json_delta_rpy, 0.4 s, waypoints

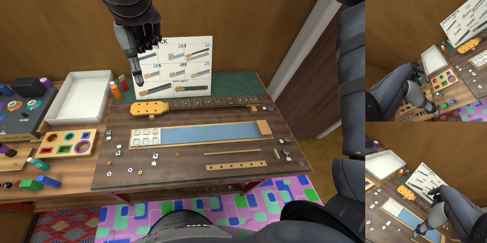R 439 34 1289, 0 0 -100, 100 0 0, 72, tips 15 -12 123, 15 106 124, 6 44 75, -10 40 66, -21 39 60. L 368 417 1257, 0 0 -100, -100 0 0, 72, tips 15 12 123, 15 -106 124, 6 -44 75, -9 -40 67, -22 -39 60. Base. Head -9 54. Camera 122 -11 1492, 58 -9 -81, -16 -99 0

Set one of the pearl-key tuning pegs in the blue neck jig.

{"right": {"position": {"x": -6.0, "y": -31.4, "z": -22.0}, "rotation": {"roll": 0.0, "pitch": 0.0, "yaw": -6.1}, "grip": 0.49, "thumb": {"thumb_x": 0.2, "thumb_y": 18.2, "thumb_z": 1.7}, "index": {"index_x": 0.0, "index_y": -18.9, "index_z": 1.8}, "middle": {"middle_x": 0.4, "middle_y": 0.2, "middle_z": 0.1}, "ring": {"ring_x": 0.0, "ring_y": 0.2, "ring_z": 0.3}, "little": {"little_x": 0.2, "little_y": 0.0, "little_z": -0.1}}, "left": {"position": {"x": 6.5, "y": -16.0, "z": -28.0}, "rotation": {"roll": -0.1, "pitch": 0.0, "yaw": -7.9}, "grip": 0.49, "thumb": {"thumb_x": 0.1, "thumb_y": -18.2, "thumb_z": 1.7}, "index": {"index_x": 0.0, "index_y": 18.9, "index_z": 1.8}, "middle": {"middle_x": 0.4, "middle_y": -0.2, "middle_z": 0.1}, "ring": {"ring_x": 0.0, "ring_y": 0.0, "ring_z": -0.1}, "little": {"little_x": 0.1, "little_y": -0.7, "little_z": 0.4}}}
